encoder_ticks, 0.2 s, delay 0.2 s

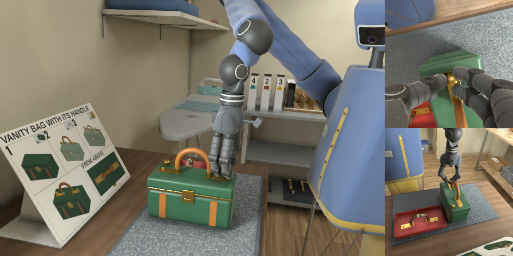R joints 131 -3 -101 112 -61 33 143, 486 253 163, 0 0 -100, 39 92 0, 7, tips 0 -14 176, 15 15 177, -15 15 178. Torso joints 488. Camera 497 1051 496, 10 -96 -27, -99 -12 5
3542,2015,905,3319,1354,2426,3670,7,0,-14,176,15,15,177,-15,15,178,488

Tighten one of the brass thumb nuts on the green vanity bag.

3528,2017,919,3317,1331,2420,3792,9,0,-16,176,15,18,177,-15,17,178,488
